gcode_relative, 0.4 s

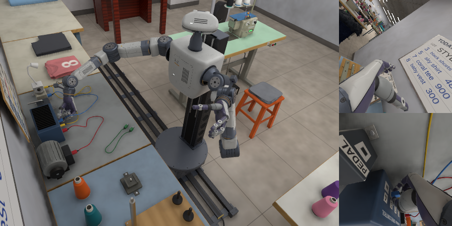R 778 -283 851, 83 52 -21, -30 8 -95, 2, tips 10 38 121, 15 66 125, 7 43 71, -10 41 63, -21 39 58. L 447 433 1268, 96 -23 13, -24 -97 1, 96, tips 15 12 123, 21 -106 124, 4 -106 125, -13 -107 122, -28 -104 102. Base. Camera 940 752 1851, -50 -50 -71, -76 65 8

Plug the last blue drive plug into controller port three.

T1 G91 G1 X-4.9 Y-1.7 Z0.9 A0.0 B0.0 C0.0 S23.4
T1 M100 (thumb) 4.8 -7.8 1.0
T1 M100 (middle) -1.0 0.0 1.7
T1 M100 (little) -0.2 0.0 1.3
